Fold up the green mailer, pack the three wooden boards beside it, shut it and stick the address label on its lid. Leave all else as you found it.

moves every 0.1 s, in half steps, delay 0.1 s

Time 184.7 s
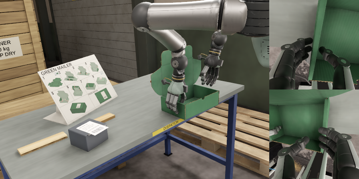C519 R586604565469594489571531563023t500479644i523519646m500520646r477519646e673509595 L540622528493599507577501563015t500520645i523489647m500487647r477479647e508510473

Lt500495500i500505500
R503500497 Lt500495500i500499500
Lt500495500i500498500
Lt500497499i500503499m500502499r500502500
R503498499 Lt500490495i500508497m500507497r500506498
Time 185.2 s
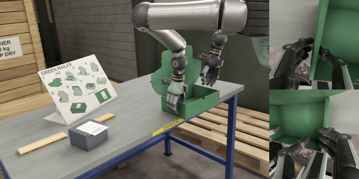C519 R586604565469594489571531563024t500479644i523519646m500520646r477519646e673509595 L540622528493599507577500563010t500515645i523490647m500486647r477479647e508510473

Lt500484492i500512496m500510496r500510497
Lt500482491i500513495m500510497r500510497
Li500513495m500509497
R501502498 Lm500510497
R501510498500502500500 Lt500483492
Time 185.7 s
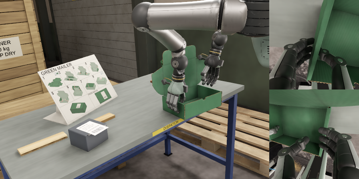C519 R586604565469594489571531563024t500479644i523519646m500520646r477519646e673509595 L540622528493599507577501564004t500512643i523493646m500490646r477486645e508510473

R500518496500504500500
R500526494500506500500
R500528494500506500500
R501524496500504500500r500503501
R502522494m500502501r500507503 L500498500
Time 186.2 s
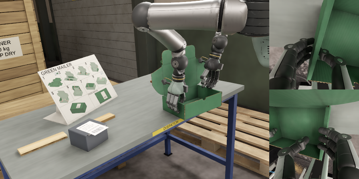C519 R586609564468594491574530560021t500479644i523519646m500517645r477514643e672512595 L540622528493599507577501564004t500512644i523493647m500490646r477486645e508510473

R502520494500502500500m500503502r500509504
R502518494m500504503r500511505
Rm500505503r500512505
Rm500506503r500514506
R504510491499502502500m500507503r500516506
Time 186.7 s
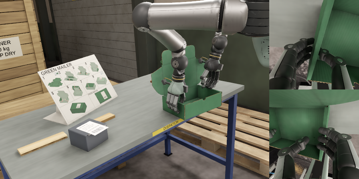C519 R586609564469595492575530559020t500479644i523519646m500517645r477513643e671512595 L540622528493599507577501564004t500512644i523493647m500490646r477486645e508510473

R508494484499506502500m500508504r500517507 Lt500484492m500510495r500506497
R522474482499508502500t500496501i500505501m500512503r500522506
R537456488499510502500t500492501i500508501m500511501r500524503
R554448499t500489500i500511500m500508498r500524499 L500498500
R566454512500502500500t500488500i500511500m500507498r500507497 L495498507500498500500
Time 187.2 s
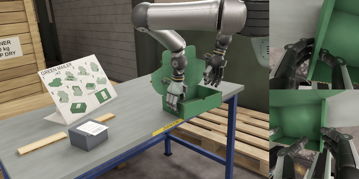C519 R593601562468594494578530554040t500473645i523526647m500530648r477540650e680508595 L540622529493599508577501563004t500512644i523493646m500490645r477486645e508510473

R565466520t500488500i500512500m500508499r500500497e576480492 L487498519500496500500
R551476519t500488500i500512500m500510499r500500498 L476498530500494500500
R530484511t500487500i500512500m500511500r500505499 L469498537500492500500
R511492504t500490500i500509500m500509500r500506500 L466500541502492501500
L468500539502492501500
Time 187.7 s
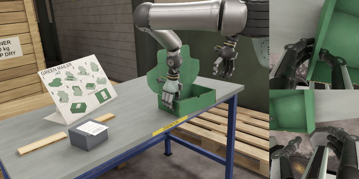C519 R604595566468594493578531554070t500456645i523544647m500544647r477544647e694505593 L533622537493599507574501568004t500512644i523494646m500490645r477485645e510511476

L469498537500492500500
L474498531500492500500
L481498523
L491498512502498501500t500492497i500505498m500505498r500504499
L497498503t500501500i500501500m500501500r500501500
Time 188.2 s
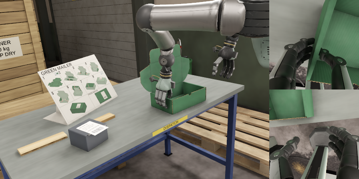C519 R604595566468595493578530554075t500453645i523546647m500546647r477546647e694505593 L527622545492599507570500572004t500512644i523493646m500490645r477485645e512512480

Li500499500m500499500r500499500
hold
Lt500500499i500499500m500499500r500499500
Lt500501500i500499500m500499500r500498500
Lt500505500i500495500m500495500r500495500
Lt500510500i500488500m500491500r500490501
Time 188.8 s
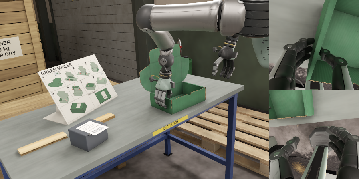C519 R604595566468595493578530554075t500453645i523546647m500546647r477546647e694505593 L527622545492599507570500572010t500515644i523491647m500487646r477483645e512512480

Li500487499m500491500
Lt500506501i500490500m500494501r500494501
Lm500497501r500498501
Lr500500501
Lm500499500r500502500
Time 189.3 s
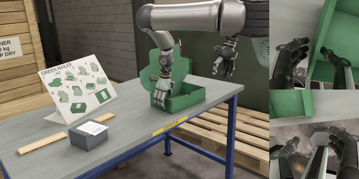C519 R604595566468595493578530554075t500453645i523546647m500546647r477546647e694505593 L527622545492599507570500572029t500524645i523478647m500478647r477475647e512512480

hold
Lr500503500
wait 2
R505490508496512500500 L497492501503508499500t500504500i500496500m500497500r500497500
R511478521490524503500 L495482502505518498500t500507500i500493500m500493500r500493500
R520460537485540505500 L492456504507522498500t500510500i500490500m500490500r500490500
R529448554479554505500 L490432503510522497500t500511500i500489500m500489500r500489500e488452470
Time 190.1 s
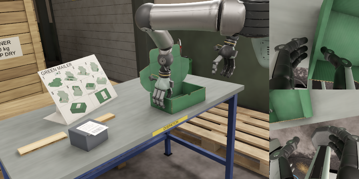C519 R606592570466594493584534542075t500453645i523546647m500546647r477546647e702505591 L526619546494599510576498565038t500528645i523473647m500473647r477473647e510509477

R532440563476562506500 L484422498508504496500t500512500i500488500m500489500r500489500e489452468
R533436566474566505500 L474430488503480497500t500512500i500488500m500488500r500489500
R532436568473568505500 L456452481502456494500t500511500i500490500m500489500r500490500
R530436569473568505500 L441478474502438490500i500493500r500493500
R530436567474568505500 L433496468502426488500
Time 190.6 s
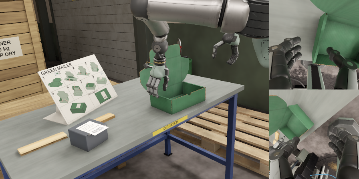C519 R615575588456590494588542478075t500453645i523546647m500546647r477546647e720506583 L518603544495599514564492577070t500544645i523456647m500456647r477457647e506501466

R530436567474568505500 L428500469504422489500
R530438562474564505500 L429500467504422491500
R528442557477558504500 L431500468504424491500
R522456544484546503500 L433502468502426490500
R515472529489530502500 L438502472504432491500
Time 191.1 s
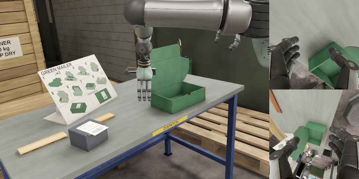C519 R623559605450587501556534425075t500453645i523546647m500546647r477546647e727506579 L499603536496599514496486599075t500547645i523454647m500454647r477454647e501506455

R506486513496514500500 L453502478502448494500
R502494501500504500500 L470498484501466496500
L486498493501484498500
hold
hold
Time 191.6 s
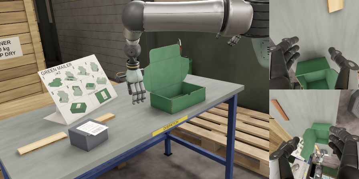C519 R624557608450586503548531418075t500453645i523546647m500546647r477546647e728506578 L489603532496599514461485591075t500547645i523454647m500454647r477454647e501508452

hold
B505499504
B514497512
B523494520
B532492526
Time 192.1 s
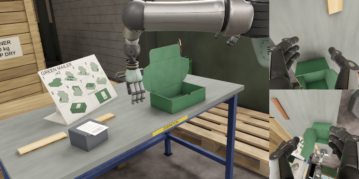C519 R619556610449586502550532420075t500453645i523546647m500546647r477546647e721506586 L487603531495599514459485590075t500547645i523454647m500454647r477454647e499508453

B540491533
B546490538
B549489542
B551489543
B551489543
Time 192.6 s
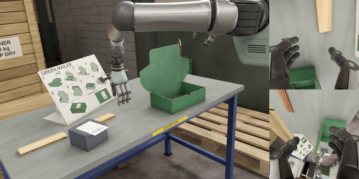C519 R586557628450586495561531427075t500453645i523546647m500546647r477546647e689506619 L466603532493599513447485584075t500547645i523454647m500454647r477454647e488508454

B549489542
B545490538
B541491535
B533492528
B525494521
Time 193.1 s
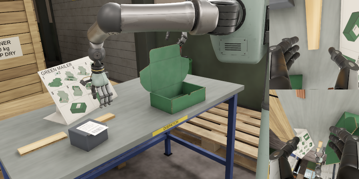C519 R549557640451586488571531437075t500453645i523546647m500546647r477546647e655506645 L444603527491599512435486575075t500547645i523454647m500454647r477454647e479508454

B516496514
hold
hold
hold
hold
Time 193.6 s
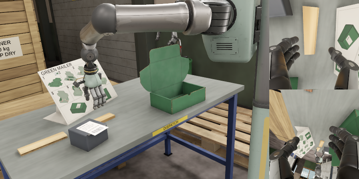C519 R542557642451586486573532440075t500453645i523546647m500546647r477546647e649506649 L440603525491599512433485573075t500547645i523454647m500454647r477454647e477508453

hold
hold
L501500498
hold
hold
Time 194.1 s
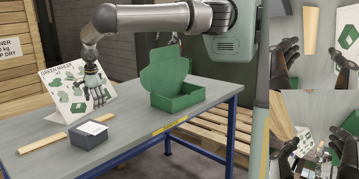C519 R541557642452586486573531440075t500453645i523546647m500546647r477546647e649506649 L440604526491599512433485573075t500547645i523454647m500454647r477454647e477508454

hold
R499518497
R497540497
R497564497
R499580497
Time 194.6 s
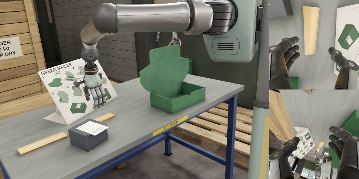C519 R541563642452586486573531440075t500453645i523546647m500546647r477546647e649508649 L440603526491599512433485573075t500547645i523454647m500454647r477454647e477508454

R499570497
R499548497
R499522497
R501506496500498500500
hold
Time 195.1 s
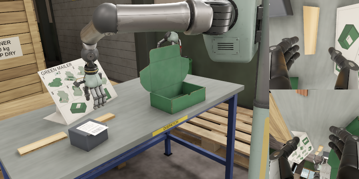C519 R540577642452586486573531440075t500453645i523546647m500546647r477546647e649511649 L440603526491599512433485573075t500547645i523454647m500454647r477454647e477508454

R503498499500500500500
R501498498
hold
L501510498498500499500
L499532497493500495500
L499560497488500491500
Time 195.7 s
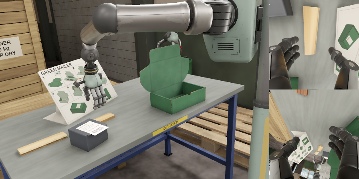C519 R540577642452586486574531440075t500453645i523546647m500546647r477546647e649511649 L440605525492599510433487573075t500547645i523454647m500454647r477454647e477510457

L497584497485498488500
L497590497485498488500
L499580497488500491500
L501558498495500496500
L501534496498500499500
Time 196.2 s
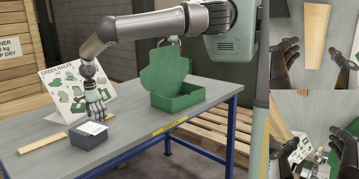C519 R540577642452586486574531440075t500453645i523546647m500546647r477546647e649511649 L439627525502600498432503573075t500547645i523454647m500454647r477454647e477522473

L501518496
Lt500499500i500501500m500502500r500502500
Lt500495500i500505500m500505500r500505500
Lt500491500i500508500m500508500r500508500
Lt500488500i500511500m500511500r500512500
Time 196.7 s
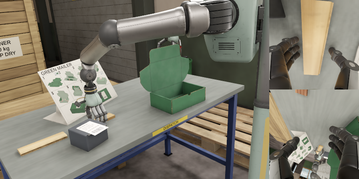C519 R540577642452586486574531440075t500453645i523546647m500546647r477546647e648511649 L439629526501600499432501573072t500546645i523455647m500456647r477456647e477522473

Lt500488500i500512500m500512500r500512500
Lt500488500i500512500m500512500r500512500
Lt500488500i500512500m500512500r500512500
Lt500488500i500512500m500512500r500512500
L505514491t500495500i500506500m500501500r500505500
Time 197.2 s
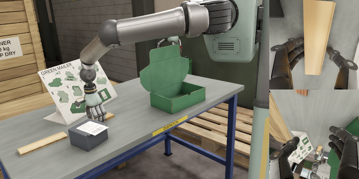C519 R540577642452586486574531440075t500453645i523546647m500546647r477546647e649511649 L439629526501600499432501573052t500540645i523470647m500471647r477471647e477522473

Li500501499m500501499r500501499
Lt500487498i500504498m500504498r500503498
Lt500481497i500507498m500508498r500507498
L505512491t500481496i500509498m500509498r500509498
L505506491
L505500491
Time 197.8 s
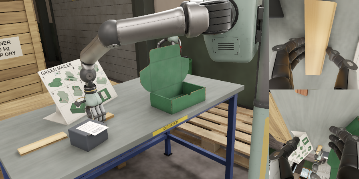C519 R540577642452586486574531440075t500453645i523546647m500546647r477546647e649511649 L439629526500600499432501573050t500539644i523472646m500472646r477472646e477522473

L505496491t500481497
L505494493
L503492497
L503490499
L503488499
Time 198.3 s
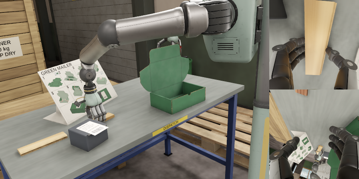C519 R540577642452586486574531440075t500453645i523546647m500546647r477546647e649511649 L439628525502600498432503573049t500539644i523471646m500472646r477472646e477522473

L501484498
L501478498
L501476498
L501484496
hold
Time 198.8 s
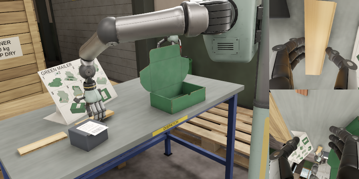C519 R540577642452586486574531440075t500453645i523546647m500546647r477546647e649511649 L439623525502600498432503573049t500539644i523471646m500472646r477472646e477519472

hold
L501498498
L503494499
L503478497505500504500
L508456496509500505500
L526430493510500508500
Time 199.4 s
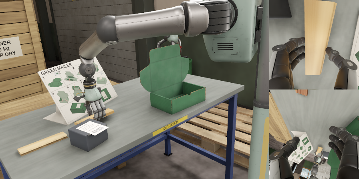C519 R540577642452586486574531440075t500453645i523546647m500546647r477546647e649511649 L440620525500600500432500573049t500539644i523471646m500472646r477472646e476516467

L548414490510500508500e503452429
L573408487509502505500e508450433
L593410486e511444447
L604420490e512444462
L610432496499502497500e513440483
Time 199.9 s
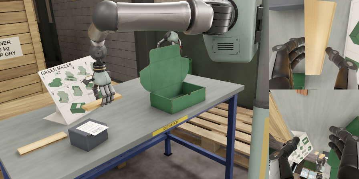C519 R540577642452586486574531440075t500453645i523546647m500546647r477546647e649511649 L457597522494600507433491573049t500539644i523471646m500472646r477472646e479502449

L616452509e508452507
L621474524499504497500e501466530
L625488536e500464558
L625496542499504497500e498470578
L629498544498504499500e498482591
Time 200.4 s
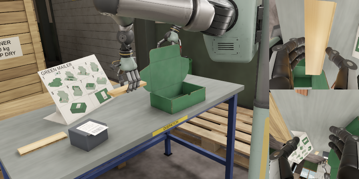C519 R540577642452586486574531440075t500453645i523546647m500546647r477546647e649510649 L490588528495600506435492575049t500539644i523471646m500472646r477472646e480490459

L627500543499504497500e505488602
L628500541499504497500
L628498541501504498500
L628498541500506500500
L622500544
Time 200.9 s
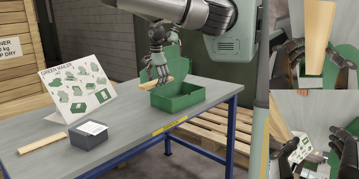C519 R540577642452586486574531440075t500453645i523546647m500546647r477546647e649511649 L525589541495600506438493578049t500539644i523471646m500472646r477472646e485488490

L615504547501504498500
L602512553501504498500e557508611
L569526562e553518592
L537538567500504500500e542530571
L512538558
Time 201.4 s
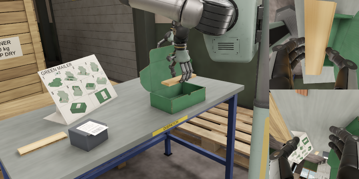C519 R540577642452586486574531440075t500453645i523546647m500546647r477546647e648510649 L551593556495600505440493580049t500539644i523471646m500472646r477472646e499492519

L500530540
L496514518
L499502502
hold
L501498498
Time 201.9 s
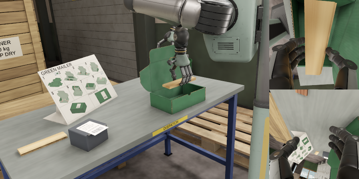C519 R540577642452586486574531440075t500453645i523546647m500546647r477546647e648510649 L551599564496600505441494581049t500539644i523471646m500472646r477472646e501495522

L500502500
L497518503499500497500
L493538508496500494500
L491562512494500493500
L491580512493500495500
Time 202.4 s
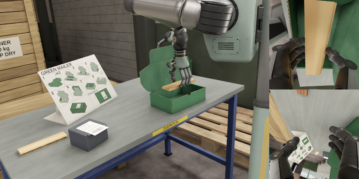C519 R540577642452586486574531440075t500453645i523546647m500546647r477546647e648510649 L550607566499600502441498581049t500539644i523471646m500472646r477472646e500502523

L495582507
L497574501
L499558497
L500538496
L501524496e505512508
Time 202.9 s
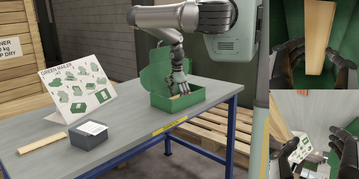C519 R540577642452586486574531440075t500453645i523546647m500546647r477546647e648510649 L549625568500600500441500581049t500539644i523471646m500472646r477472646e502514526

L501516498t500486498i500507499m500507499r500507499
Lt500495500i500502500m500502500r500502500
L501500498t500501500i500499500m500499500r500499500
hold
Lt500501500i500499500m500499500r500499500
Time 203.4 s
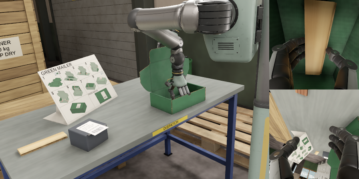C519 R540577642452586486574531440075t500453645i523546647m500546647r477546647e648510649 L549628568500600500441500581052t500540645i523470647m500470647r477470647e502515527

hold
Lt500503500i500497500m500497500r500497500
Lt500507500i500492500m500492500r500492500
Li500489500m500489500r500489500
Lt500504500
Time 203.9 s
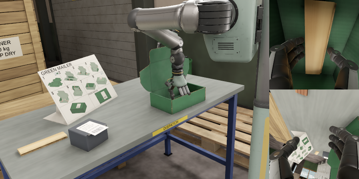C519 R540577642452586486574531440075t500453645i523546647m500546647r477546647e648510649 L549628568500600500441500581067t500546645i523461647m500462647r477462647e502515527

Lt500501500
Lt500498500
hold
Lt500497500r500499500
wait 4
L500500496
hold
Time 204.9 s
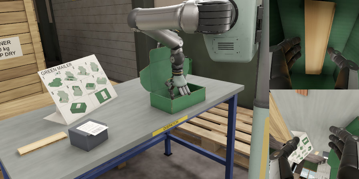C519 R540577642452586486574531440075t500453645i523546647m500546647r477546647e648510649 L549628568500600500441500581067t500544645i523458647m500459647r477458647e502515527

hold
hold
R501508513501504496500 L501480496
R503520533504510489500 L501456496
R502538558507516481500 L502426494
R501552577511520476500 L504402491504500501500
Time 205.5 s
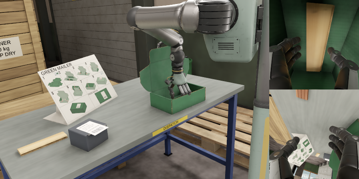C519 R540580647456589490572528437075t500453645i523546647m500546647r477546647e644510651 L549622567500600501441500581067t500544645i523458647m500459647r477458647e501509525

R500560592512524473500e427490511 L496396482507498503500
R500562596513526471500 L487406467509498505500
R501560594514526469500 L461428451511494504500
R501558588513524471500 L433448441515490501500e442460399
R501544566512518479500 L412464433515488499500e434472373
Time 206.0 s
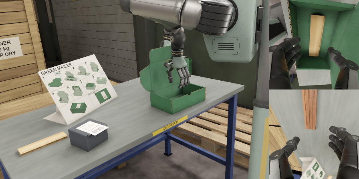C519 R541598674481598506563516424075t500453645i523546647m500546647r477546647e621509652 L543598559497600509438491578067t500544645i523458647m500459647r477458647e491493508

R499526542509512488500 L403474429516486497500e439490354
R504510518505506493500 L401476429516486497500e451496339
R503500503 L402476431516486497500e464504327
L402476431515486499500
L400476431513486499500
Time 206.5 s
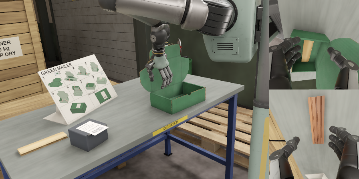C519 R541603682491599511558515420075t500453645i523546647m500546647r477546647e615510652 L516590542496597524429481567067t500544645i523458647m500459647r477458647e479493463

L397476432514484497500
L399478432516484497500
L397478432515486499500e546530359
L398476430515486499500e554530377
R503498499 L399476432516486497500e556534397
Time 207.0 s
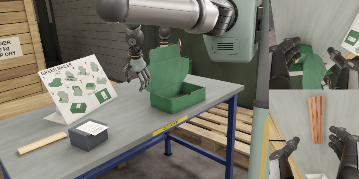C519 R541603682491599511558515420075t500453645i523546647m500546647r477546647e615510652 L487584523494593537420474554067t500544645i523458647m500459647r477458647e489501421

L399476432516486497500e554528420
L402478436513486499500e544526440
L412480444513486500500e534522461
L433484456509490499500
L458488469506494500500
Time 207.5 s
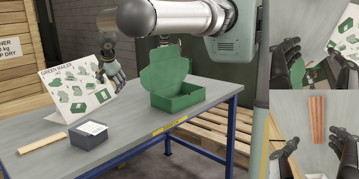C519 R541603682491599511558515420075t500453645i523546647m500546647r477546647e615510652 L461578506491587548413469539067t500544645i523458647m500459647r477458647e501508405

L481494487
hold
L502498501500498500500
hold
hold
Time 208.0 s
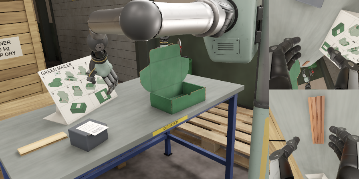C519 R541603682491599511558515420075t500453645i523546647m500546647r477546647e615510652 L457577504490586550412469537067t500544645i523458647m500459647r477458647e502508404

hold
hold
hold
L504498501
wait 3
R502520501497500497500
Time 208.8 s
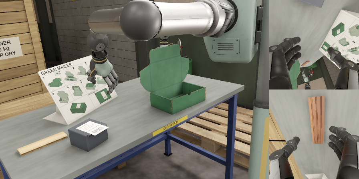C519 R541603682491599511558515420075t500453645i523546647m500546647r477546647e615510652 L457577504490586550412469537067t500544645i523458647m500459647r477458647e502508404

R501548503492500493500
R499576502486500491500
R499590504483502487500
R501586503487502489500 L501498498
R500570500492500493500
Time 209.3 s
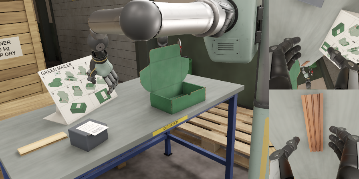C519 R541621683499600501558501419075t500453645i523546647m500546647r477546647e599520649 L457577504490586550412469537067t500544645i523458647m500459647r477458647e502508404

R503546499
R503524499
R505512498
R505512498498500499500t500502500i500499500m500499500r500499500
Rt500506500i500495500m500495500r500495500
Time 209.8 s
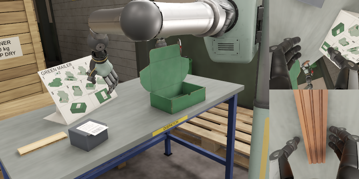C519 R541629683500600499558499419075t500453645i523545647m500546647r477546647e596524647 L457577504490586550412469537067t500544645i523458647m500459647r477458647e502508404

Rt500509500i500492500m500492500r500492500
Rt500512500i500488500m500489500r500489500
Rt500512500i500488500m500488500r500488500
Rt500512500i500488500m500488500r500488500
Rt500512500i500488500m500488500r500488500
